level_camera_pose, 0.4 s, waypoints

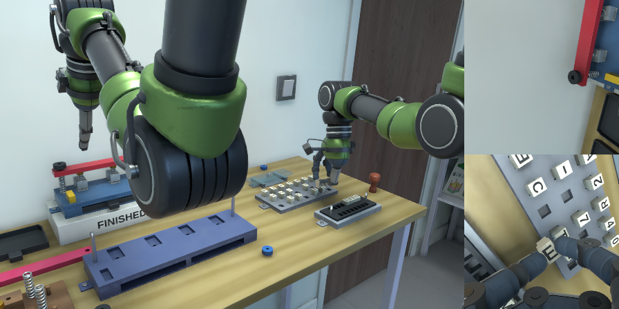R 252 394 906, -9 92 39, -19 -40 90, 0, tips 0 -4 143, 12 19 147, -12 -22 98. L -312 168 723, -48 55 68, 32 83 -45, 126, tips 0 75 145, 12 -74 147, -12 -74 147. Base. Camera 471, 1 34 94, 100 -2 0
R563599476491592539481460590000t500500500i500500500m500500500 L422542431452555568532583455126t500500500i500500500m500500500 B500500500

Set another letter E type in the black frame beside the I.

R568598471526589539555454570000t500504498i500490497
